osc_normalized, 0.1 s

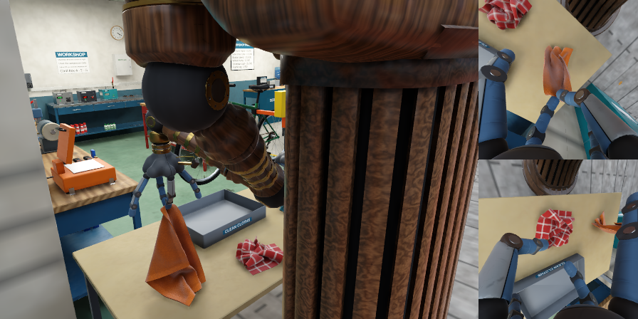R 497 -452 260, -1 47 -88, 78 56 28, 50, tips 0 -39 177, 145 0 158, 0 30 175, -144 0 159. L 576 33 341, 0 0 -100, -99 15 -1, 0, tips 0 8 178, 116 0 177, 0 -11 179, -116 0 177. Base. Camera -329 498 789, 72 -63 -29, -66 -75 -3

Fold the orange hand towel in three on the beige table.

[0.013, 0.075, 0.024, 0.036, 0.018, -0.057, 0.72, 0.000, 0.075, -0.025, -0.016, 0.000, 0.018, 0.000, -0.094, -0.040, 0.029, 0.000, 0.022, -0.014, 0.015, 0.055, 0.000, 0.000, 0.000, 1.00, 0.000, 0.000, 0.000, 0.000, 0.000, 0.000, 0.000, 0.000, 0.000, 0.000, 0.000, 0.000, 0.000, 0.000, 0.000]
